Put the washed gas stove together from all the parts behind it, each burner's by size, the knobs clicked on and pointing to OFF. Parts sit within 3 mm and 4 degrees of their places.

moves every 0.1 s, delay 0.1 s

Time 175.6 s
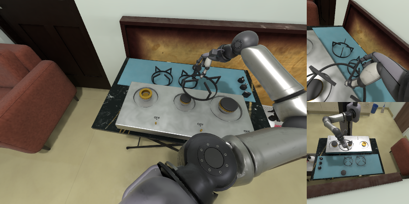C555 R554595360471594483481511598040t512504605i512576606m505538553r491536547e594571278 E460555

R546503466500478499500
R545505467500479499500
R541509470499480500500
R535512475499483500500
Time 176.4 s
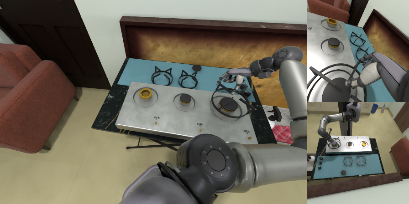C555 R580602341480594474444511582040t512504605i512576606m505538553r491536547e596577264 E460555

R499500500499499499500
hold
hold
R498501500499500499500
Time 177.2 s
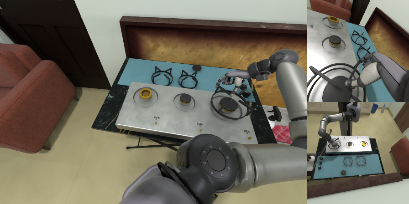C555 R580605341481594471443513581040t512504605i512576606m505538553r491536547e596577264 E460555

R499514500
R499513500
R499511500
R498508500
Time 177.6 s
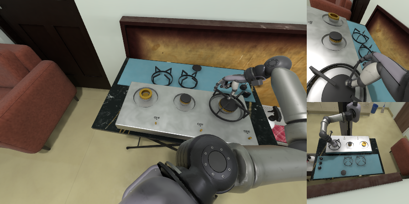C555 R580611341481594472443513581040t512504605i512576606m505538553r491536547e595580264 E460555

R498505500
R499503500
hold
R499499500
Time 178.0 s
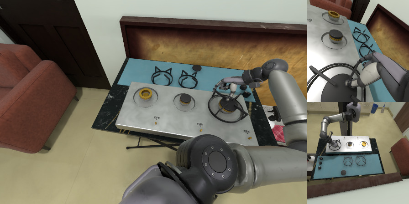C555 R580613341481594472443513581040t512504605i512576606m505538553r491536547e595581263 E460555

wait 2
Rt502516499i501483499
Rt500499500i500499500
Rt500499500i500502500
Rt500498500i500503500
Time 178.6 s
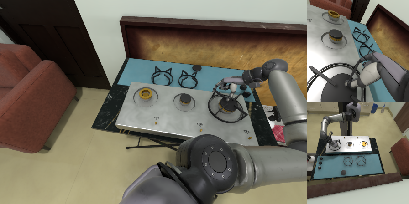C555 R580613341481594472443513581042t512502605i512577605m505538553r491536547e595581263 E460555

R499498500t500497500i500503500
R499497500t500494500i500506500m500499502r500499502
R499492500t500494500m500499506r500499504
R499484500m500499507r500500505
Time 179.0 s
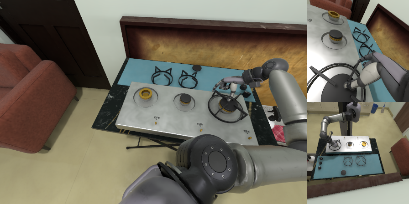C555 R580612341481594471443513581050t512497605i512583605m505537553r491535548e595580264 E460555

R498472500t501498500m500499506r501499505
R496464504m500500504r501499504
R488470520501500499500m500500503r500499504
R479483538501500497500m500501502
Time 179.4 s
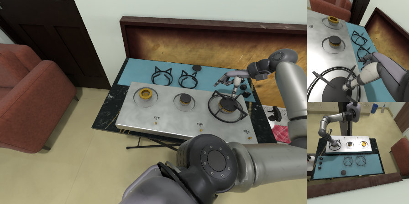C555 R579603342481594472443513581053t513494605i512585605m505536561r492534553e596578265 E460555

R472499551501500496500
R469508554501499496500
R469514554501499496500
R470516553502499496500
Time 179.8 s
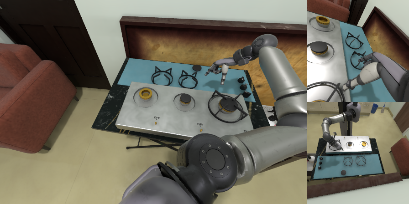C555 R570602360485595472443515581054t513494605i512584605m505537562r491534556e594574280 E460555

R470518553502500495500
R470520553502500495500
R470521552502500495500
R472521551502499496500
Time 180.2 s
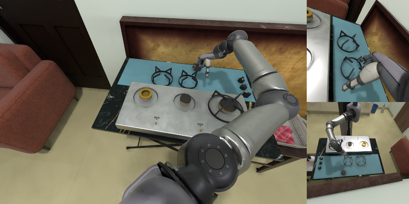C555 R560609379490596473443517580054t513494605i512584605m505537562r491534556e586572298 E460555

R475520546502500496500
R478518540502500497500
R483514531502500497500
R488510522
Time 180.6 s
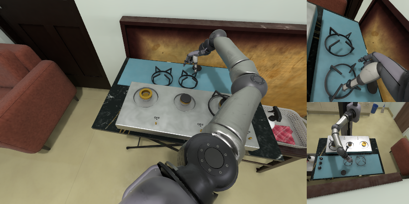C555 R551616395494597475443518580054t513494605i512584605m505537562r491534556e573571313 E460555

R493506511
hold
hold
hold
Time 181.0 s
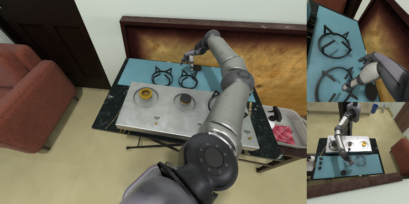C555 R549619400496597476443518580054t513494605i512584605m505537562r491534556e566571319 E460555

R500506500t500503500i501497500
R500512500500501500500t500508500i501491500
R500517500500502500500t500508502i501493502m500500499r500500499
R500518500t500501500i500499500m499500500r501500500
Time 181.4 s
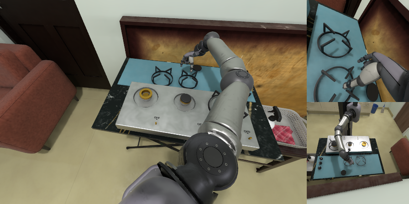C555 R549621400495597476444518581046t513499605i513578606m505537562r491534556e566571319 E460555

R500516499t500501499i500498499m500500501
R499513499t500498499i500499499m500500501
R499510499t500500499i500497498
R499507499t500502499i500500499
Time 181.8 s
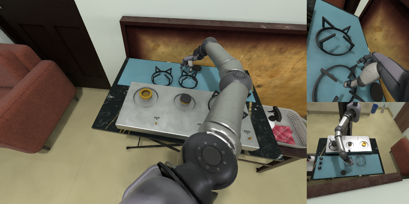C555 R549627400495597476445518581043t513500605i513576606m505537563r492534555e566573319 E460555

R500504499i500499500
Rt500503500i500496500
Rt500515500i501483499m500500498r499500498
Rt500501500i499500500m500500499r499500500
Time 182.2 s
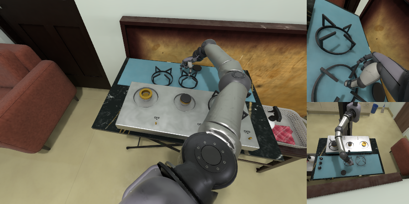C555 R549629400495597476445518581039t513503604i513573606m505537563r492534555e566573319 E460555

Ri500505500
Ri499510500m500500501r500500501
R499499499i500504500
Rt500505500i500496500
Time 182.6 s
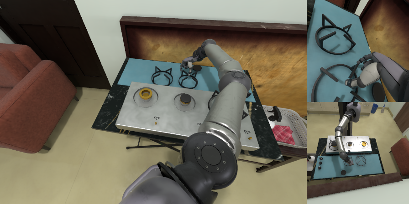C555 R549629400495597476445518581039t513504604i513575606m505537562r491534555e566573319 E460555

R499499498501499500500i500496500
Rt500506500
Rt500504500i500496500
R499499499500499499500t500504500i500496500
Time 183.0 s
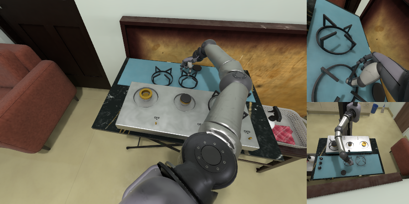C555 R549629400495597476444517581032t513509604i513571606m505537562r491534555e566573319 E460555

Rt500499500i500496500
Ri500495500
Ri500495500
Ri500495500
Rt500507500i501494499m500500499
